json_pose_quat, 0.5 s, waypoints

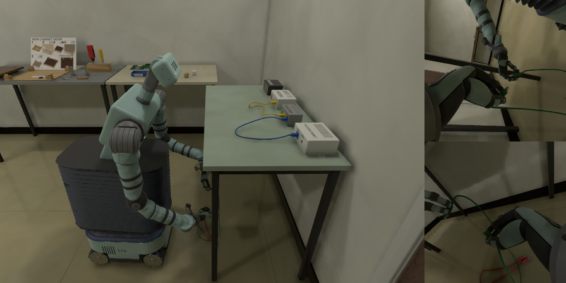R 451 -26 310, -6 93 -37, 99 0 -14, 8, tips 12 28 105, 20 49 105, 5 48 105. L 469 70 384, 42 -34 -84, 21 94 -28, 7, tips 13 -27 105, 20 -47 105, 5 -46 105. Base. Camera 528 -1039 1343, -3 87 -50, 100 4 0
{"right": {"position": [0.451, -0.026, 0.310], "rotation": [0.437, -0.613, -0.556, -0.352], "gripper": 0.008, "thumb": [0.012, 0.028, 0.105], "index": [0.020, 0.049, 0.105], "middle": [0.005, 0.048, 0.105]}, "left": {"position": [0.469, 0.070, 0.384], "rotation": [0.233, 0.070, 0.956, -0.161], "gripper": 0.007, "thumb": [0.013, -0.027, 0.105], "index": [0.020, -0.047, 0.105], "middle": [0.005, -0.046, 0.105]}, "base": [0.000, 0.000, 0.000]}

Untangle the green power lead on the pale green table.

{"right": {"position": [0.475, 0.070, 0.306], "rotation": [0.455, -0.589, -0.570, -0.348], "gripper": 0.000, "thumb": [0.013, 0.039, 0.101], "index": [0.019, 0.044, 0.104], "middle": [0.004, 0.042, 0.102]}, "left": {"position": [0.464, 0.066, 0.380], "rotation": [0.277, 0.046, 0.934, -0.221], "gripper": 0.000, "thumb": [0.013, -0.040, 0.101], "index": [0.019, -0.041, 0.103], "middle": [0.004, -0.039, 0.101]}}
